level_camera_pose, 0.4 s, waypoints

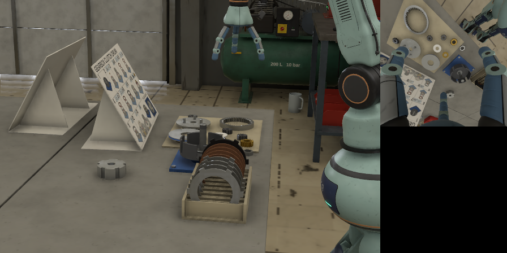R 150 357 1953, 0 100 0, 3 0 -100, 142, tips 0 -82 147, 71 41 147, -71 41 147. Base. Camera 644, 0 29 96, 100 -1 0
R538589738500600500503500400142t500500500i500500500m500500500 B500500500

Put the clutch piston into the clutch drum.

B519463500
